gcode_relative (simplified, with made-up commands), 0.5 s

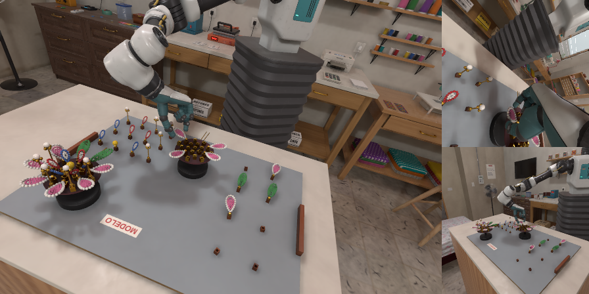R 325 -496 108, 30 21 -93, -50 86 3, 19, tips 15 23 124, 16 70 126, 7 44 73, -9 40 65, -22 39 58. Base. Camera 852 -617 475, -71 36 -60, 33 93 16

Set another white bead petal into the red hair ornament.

G91 G1 X9.5 Y22.4 Z30.6 A-1.1 B1.8 C-5.8 S21.3
M100 (thumb) -1.2 -0.6 -0.1
M100 (index) -0.9 2.1 0.0
M100 (middle) -1.0 -0.1 1.4
M100 (ring) 0.0 -0.1 1.4
